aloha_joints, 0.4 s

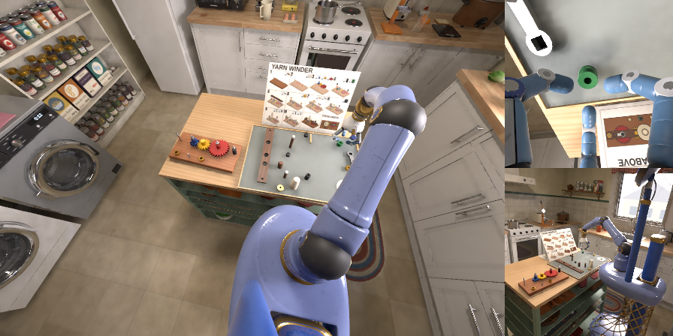R joints 22 53 6 68 -6 59 -65, 618 -186 51, 0 0 -100, 65 76 0, 38, tips 0 -27 132, 23 13 133, -23 14 133. Torso joints 585. Base. Camera 5 163 712, 49 9 -87, 18 -98 0
[0.379, 0.933, 0.105, 1.179, -0.098, 1.035, -1.132, 0.27, 0.000, -0.027, 0.132, 0.023, 0.013, 0.133, -0.023, 0.014, 0.133, 0.585, 0.000, 0.000, 0.000]

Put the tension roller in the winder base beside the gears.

[0.381, 0.981, 0.102, 1.188, -0.103, 0.977, -1.133, 0.27, 0.000, -0.027, 0.132, 0.023, 0.014, 0.132, -0.023, 0.014, 0.132, 0.585, 0.000, 0.000, 0.000]
